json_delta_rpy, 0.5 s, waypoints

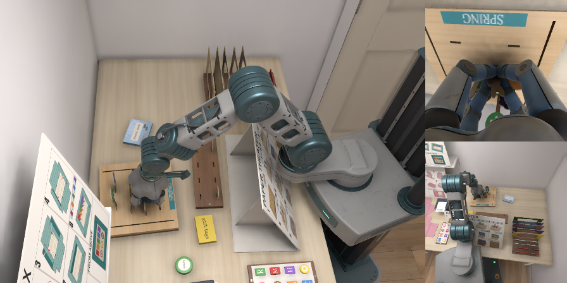R 624 -168 856, 10 -16 -98, 85 53 0, 4, tips 0 -11 157, 11 0 157, 0 12 157, -12 0 156. Base. Camera 776 471 2017, -29 -52 -80, -91 40 7

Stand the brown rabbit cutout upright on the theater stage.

{"arm": {"position": {"x": -2.4, "y": -7.0, "z": -3.0}, "rotation": {"roll": 12.3, "pitch": -3.4, "yaw": -0.1}, "grip": 0.00, "thumb": {"thumb_x": 0.0, "thumb_y": 12.8, "thumb_z": -7.2}, "index": {"index_x": -21.0, "index_y": 0.0, "index_z": -13.3}, "middle": {"middle_x": 0.0, "middle_y": -21.5, "middle_z": -13.5}, "ring": {"ring_x": 18.3, "ring_y": 0.0, "ring_z": -11.7}}}
